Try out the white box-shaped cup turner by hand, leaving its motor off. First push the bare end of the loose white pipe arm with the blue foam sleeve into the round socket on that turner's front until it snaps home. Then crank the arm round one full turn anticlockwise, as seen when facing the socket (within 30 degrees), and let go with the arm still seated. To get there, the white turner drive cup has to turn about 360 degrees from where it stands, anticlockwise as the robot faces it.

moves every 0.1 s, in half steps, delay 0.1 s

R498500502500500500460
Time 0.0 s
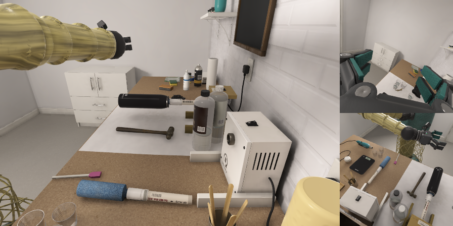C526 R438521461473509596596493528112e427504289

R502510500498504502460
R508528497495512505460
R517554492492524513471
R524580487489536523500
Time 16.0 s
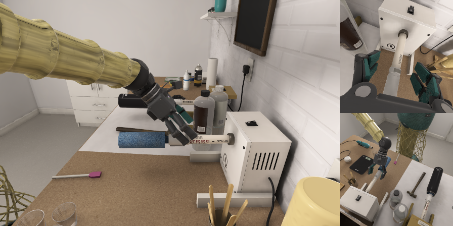C526 R511575375568573500501500400086e422492273

R411474501501500462500
R405476502501500462500
R407482504501500460500
R411492505501500460500
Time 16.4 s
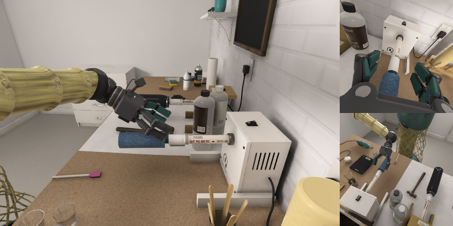C526 R493569374585552501501500400086e414511261

R419502504503502462500
R425512501504504464500e531460526
R444518499506502468500e546436550
R462522499507502473500e562424570
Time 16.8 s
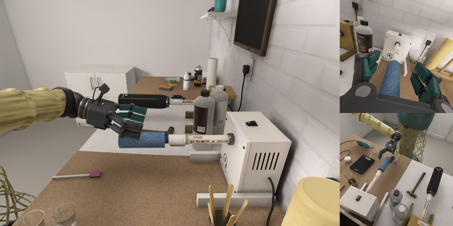C526 R475569375596527501500503400086e414512262

R470524498507502477500e565436581
R472530501506502481500e560462582
R477534503506502481500
R482536502506500483500e556488586
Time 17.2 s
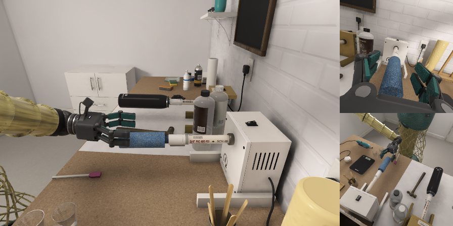C526 R467576374600507501500509400086e429500280

R490540503505500489500e541506562
R494536501507500495500e522520533
R496524500e510518515
R498510500
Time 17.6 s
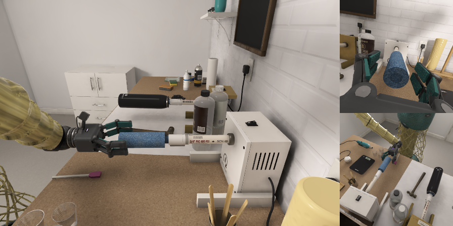C526 R465583374600500501501513401086e434502289

hold
hold
R502498500500500500462
R506500501500500500460
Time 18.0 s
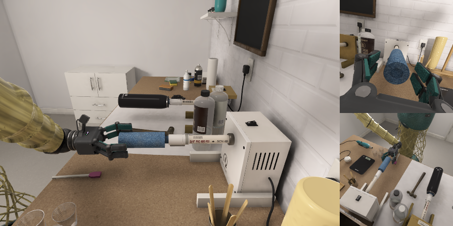C526 R465584375600500501501514401086e435503290

R504500502500500500460
R502500502500500500465
hold
R500498500496500500500
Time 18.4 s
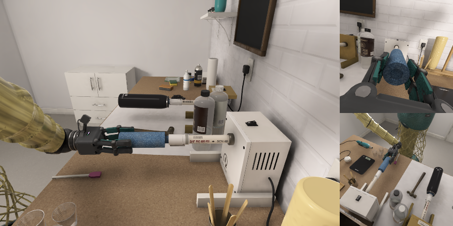C526 R466584375600500501501514401048e435503290

R500498500472500501500
R500498502441500501500
R500500502411500499500e532442581
R500498502395500499500
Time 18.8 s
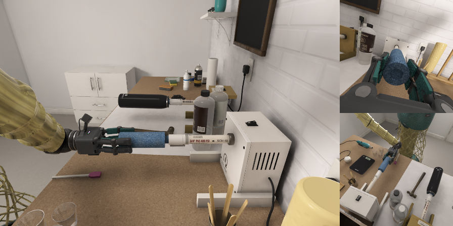C526 R466584374600500501501484401048e439496299

R500498502389500498500e536418628
R500498502389500500500
R500498502391500501500
R500498500395500501500
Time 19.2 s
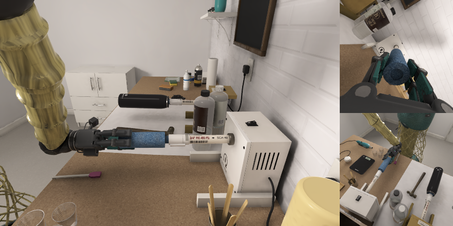C526 R466584375600500501500416445047e445479328

R500498500397500499500e504448658
R500498500395500499500
R500498502395500499500
R500498502395502499500
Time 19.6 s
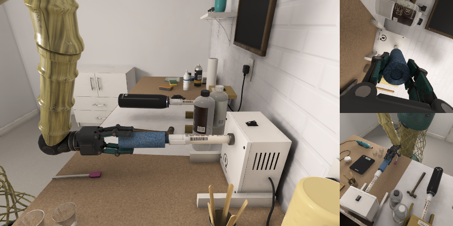C526 R466584374600500502500402522047e444470363

R500498502395502499500
R500498502395500499500
R500498502394500497500
R500498502392498497500
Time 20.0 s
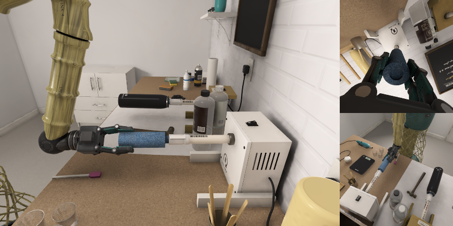C526 R466584374600501501500439579047e439468389

R500498502391498499500
R500498502389498498500
R500498502389498498500
R500498502389498498500
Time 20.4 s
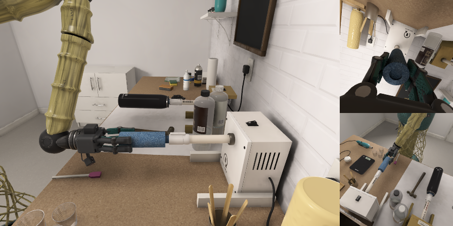C526 R466584374600500500500528596047e421478431

R500498502391498501500
R498500502391498501500
R498500502391498501500
R498500502391500501500
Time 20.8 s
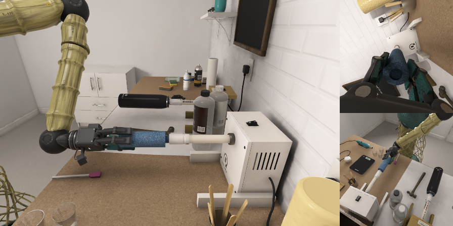C526 R466584374600500501500590543047e401496455

R498498502397500501500
R498498502403500500500e436562546
R498500502407500499500e471528521
R498500500409500499500e491508507
